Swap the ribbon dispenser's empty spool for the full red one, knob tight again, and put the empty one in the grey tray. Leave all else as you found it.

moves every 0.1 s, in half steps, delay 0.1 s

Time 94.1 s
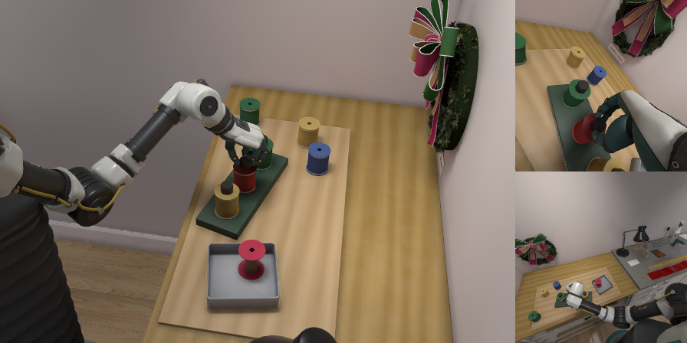C543 R502734519500600501599500514021t514529624i524565625m506566625r490543556l478542550e419715467

R496500502499620499500
R496498502499614499500
R496500502500608500500t504520494m500490496
R496500502500596500500t502510498i499494499m500495499
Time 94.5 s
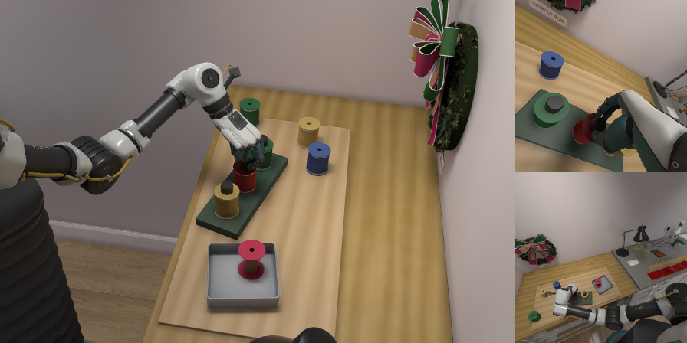C543 R502734519500600500585500447021t514529624i524565625m506566625r490543556l478542550e423704479

R496498502500582500500t500499500i500501500m500500501
R496498502499556501500t500497500i500502500m500502500
Rt500496500i500504500m500503500
R496498499501492501500t500494500i500505500m500504499r500498502l500499502
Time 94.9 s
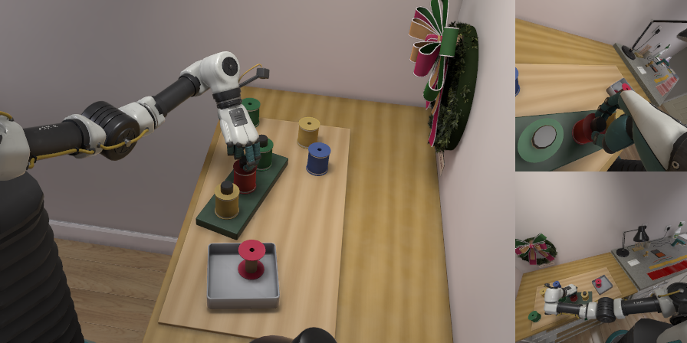C543 R502734519501600499543499410026t514527624i524567625m506569626r490543556l478542550e432688487

R494494497501464501500i500505500m500504500r500499504l500499503
R496494496500436500500t501497501i500503500m500503500r500497504l501498506
R497492497500414500500i500501500m500501500r500499506l500499504
R498496496500400500500t501500500m500499500r500500504l500500502
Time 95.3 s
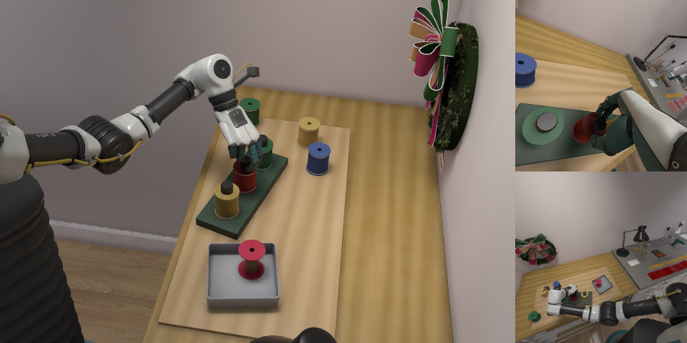C543 R502734519500600500567500426036t514522624i524573625m506573625r490540560l478540555e428695484

R499496499501392499500i500499500r500500504l500500502
R499496499500388497500
R497494500500388497500r500500502
R499494499499386499500l501500502
